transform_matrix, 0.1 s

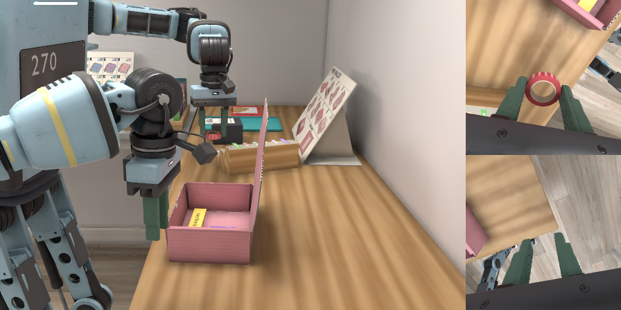R 422 -330 161, -1 -1 -100, 1 -100 1, 30. L 394 189 173, -1 0 -100, -91 -42 1, 44. Base. Camera 652 -952 494, -17 94 -31, 98 18 1
right matrix: 1.000 0.006 -0.009 0.422 0.006 -1.000 -0.006 -0.330 -0.009 0.006 -1.000 0.161; gripper: 0.030
left matrix: 0.421 -0.907 -0.013 0.394 -0.907 -0.421 0.004 0.189 -0.009 0.010 -1.000 0.173; gripper: 0.044
base: 0.000 0.000 0.000

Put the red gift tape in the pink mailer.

right matrix: 1.000 0.006 -0.009 0.422 0.006 -1.000 -0.005 -0.330 -0.009 0.005 -1.000 0.161
left matrix: 0.421 -0.907 -0.007 0.414 -0.907 -0.421 -0.001 0.132 -0.003 0.007 -1.000 0.156; gripper: 0.034
